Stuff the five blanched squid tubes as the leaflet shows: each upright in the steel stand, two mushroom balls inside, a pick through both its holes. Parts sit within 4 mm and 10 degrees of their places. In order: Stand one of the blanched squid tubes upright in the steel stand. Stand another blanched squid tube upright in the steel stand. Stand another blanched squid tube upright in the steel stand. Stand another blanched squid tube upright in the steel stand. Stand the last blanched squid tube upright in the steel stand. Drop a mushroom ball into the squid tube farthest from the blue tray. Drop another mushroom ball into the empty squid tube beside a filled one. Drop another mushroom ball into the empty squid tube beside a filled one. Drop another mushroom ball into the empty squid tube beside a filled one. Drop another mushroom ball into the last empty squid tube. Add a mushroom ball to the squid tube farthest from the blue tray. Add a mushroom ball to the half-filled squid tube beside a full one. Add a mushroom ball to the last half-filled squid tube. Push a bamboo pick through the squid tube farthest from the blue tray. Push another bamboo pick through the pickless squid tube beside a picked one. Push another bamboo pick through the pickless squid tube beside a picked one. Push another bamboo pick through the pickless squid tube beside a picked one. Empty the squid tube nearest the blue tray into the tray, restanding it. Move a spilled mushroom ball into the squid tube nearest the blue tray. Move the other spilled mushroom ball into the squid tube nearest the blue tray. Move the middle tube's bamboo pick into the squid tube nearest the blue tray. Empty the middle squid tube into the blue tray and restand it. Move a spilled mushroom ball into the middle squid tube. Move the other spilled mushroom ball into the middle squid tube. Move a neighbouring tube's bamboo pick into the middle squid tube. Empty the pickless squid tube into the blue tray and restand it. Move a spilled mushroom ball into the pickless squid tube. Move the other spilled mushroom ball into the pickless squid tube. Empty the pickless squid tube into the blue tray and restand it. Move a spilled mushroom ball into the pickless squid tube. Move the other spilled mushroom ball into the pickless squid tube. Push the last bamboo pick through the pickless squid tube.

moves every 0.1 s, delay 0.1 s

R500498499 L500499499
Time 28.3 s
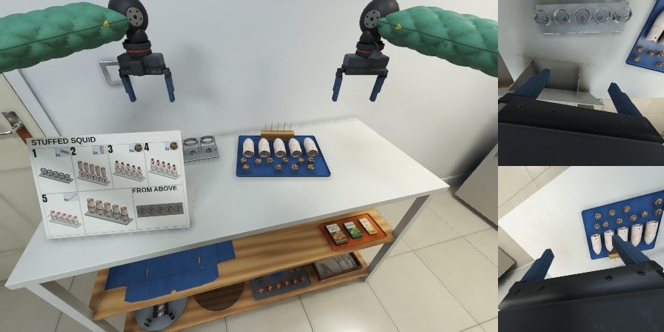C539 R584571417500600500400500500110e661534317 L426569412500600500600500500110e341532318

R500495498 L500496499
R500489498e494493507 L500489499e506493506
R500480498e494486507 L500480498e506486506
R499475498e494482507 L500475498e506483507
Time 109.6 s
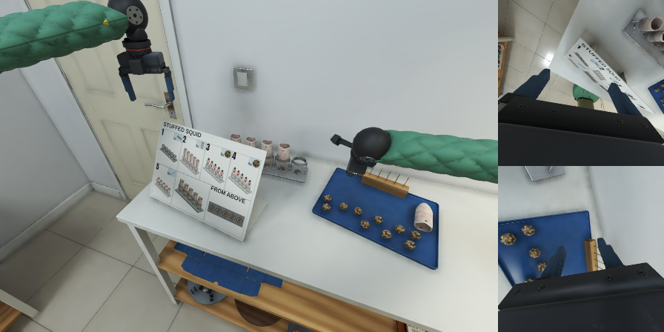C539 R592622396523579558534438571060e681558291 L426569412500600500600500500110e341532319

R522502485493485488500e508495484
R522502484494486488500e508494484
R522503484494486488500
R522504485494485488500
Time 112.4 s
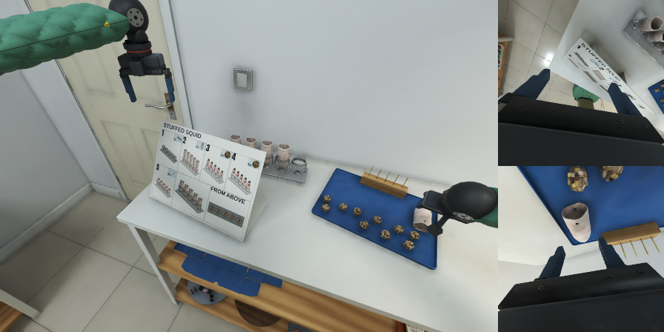C539 R647639362534579551417500556063e696559233 L426569413500600500600500500110e341532320

R497498501
hold
hold
hold
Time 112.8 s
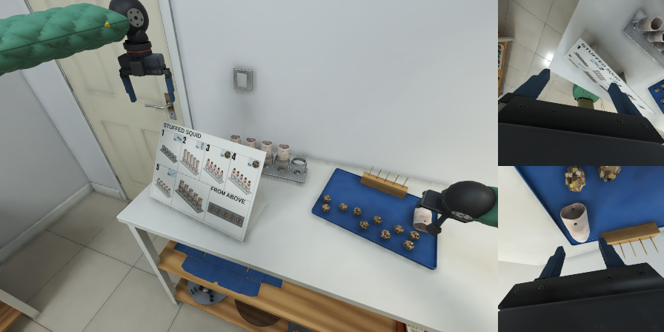C539 R647639362534579551417500556063e696559234 L426569413500600500600500500110e341532320

R499507499
R499516500
R500525500
R500528499
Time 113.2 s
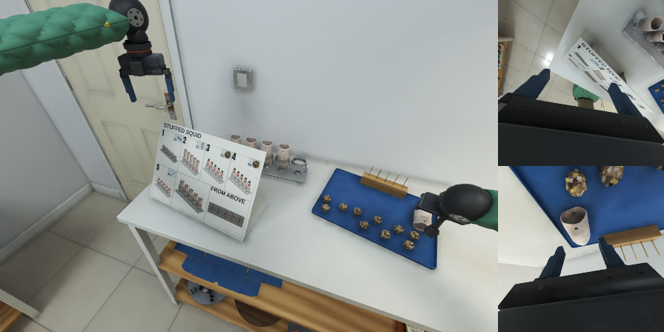C539 R647643363534579551417500556063e696559236 L426569413500600500600500500110e341532320

R499524498
R499517499
R499507499
R499502499
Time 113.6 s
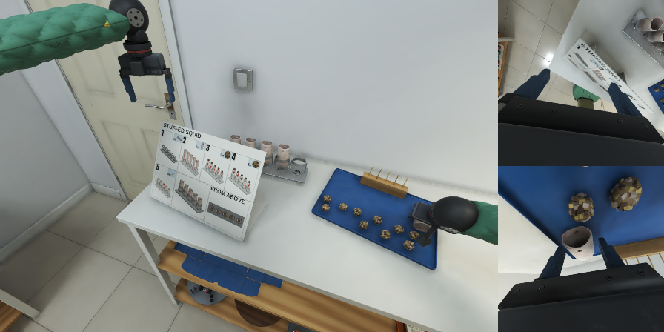C539 R647654363535579551417500556063e696560239 L426569413500600500600500500110e341532320

hold
hold
R499498499500501500479
hold
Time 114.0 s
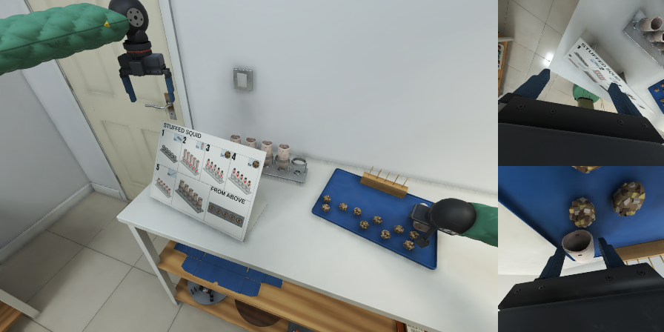C539 R647655363535579551417500556063e696560240 L426569413500600500600500500110e341532320

hold
hold
hold
hold
R499485499500500500490
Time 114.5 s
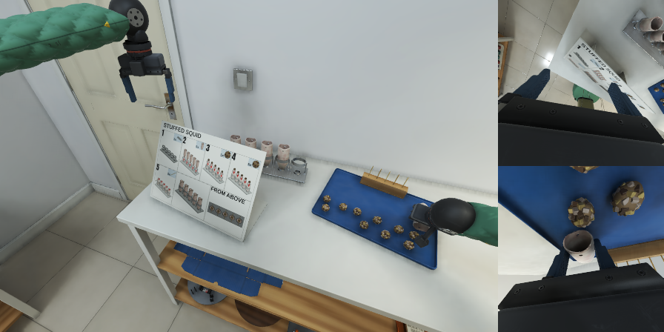C539 R647655363535579551418500557045e695560240 L426569413500600500600500500110e341532320

R499471499500500500490
R497456500500500500490
R492449503500500500490
R481453511502503502490
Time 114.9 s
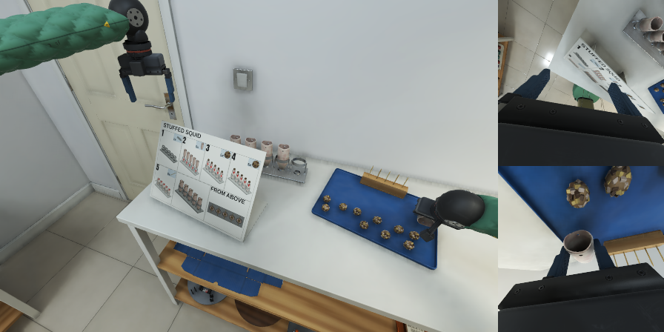C539 R647647362535579550418500557044e696559236 L426569413500600500600500500110e341532319

R472464519503507505500
R471479521505510509500e496496539 Le505501505
R475489517506512511500
R477491514508514513500
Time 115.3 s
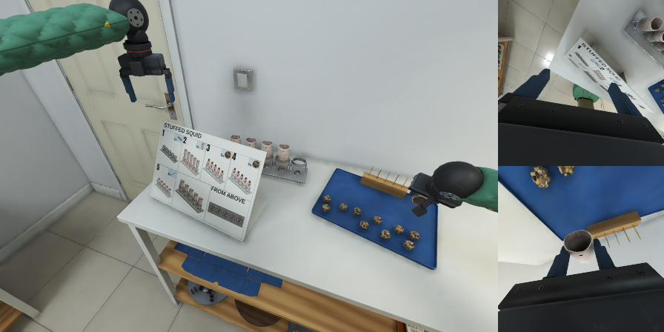C539 R638630369533580550423493563044e695558244 L426570413500600500600500500110e342532320

R478492512507515513500
R480494511506514512500
R480493512507513512500
R480494512507513512500
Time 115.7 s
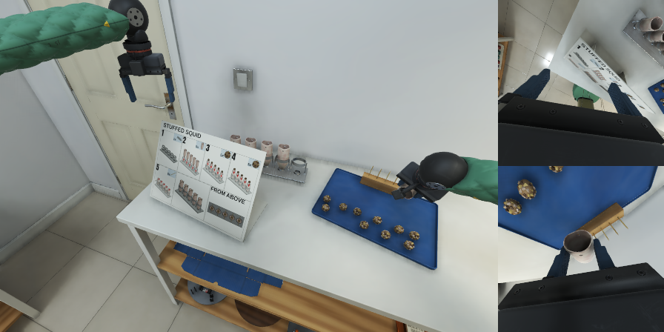C539 R629628375529580552441473576044e694557253 L426569413500600500600500500110e341532319

R480494512507513512500
R481494512506513512500
R480493512506514512500
R480493512507514512500
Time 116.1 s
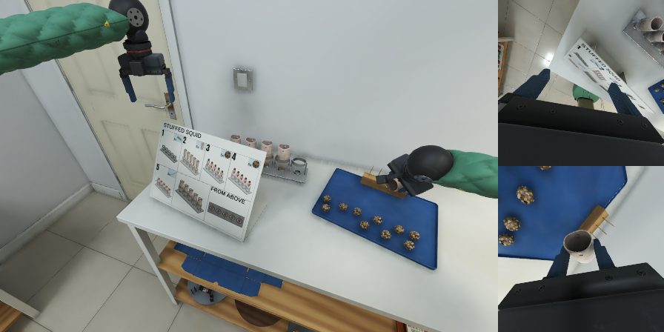C539 R621626381525580554463456582044e692557261 L426569413500600500600500500110e341532319

R480493512507513512500
R480493512507513512500
R480493512507514513500e492498526
R480493513507514513500
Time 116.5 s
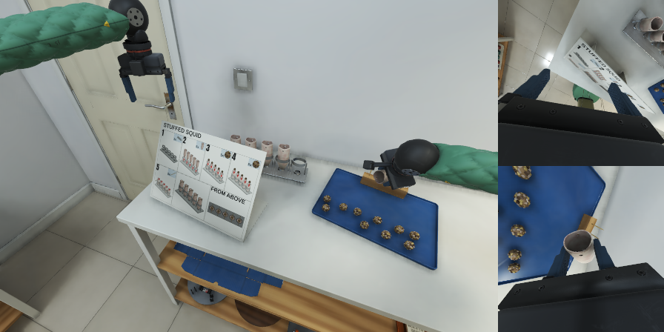C539 R614624385522579556485446583044e690557268 L426569413500600500600500500110e341532319

R481493513506514512500
R480493512506513512500
R480493512507513512500
R480493512507513512500
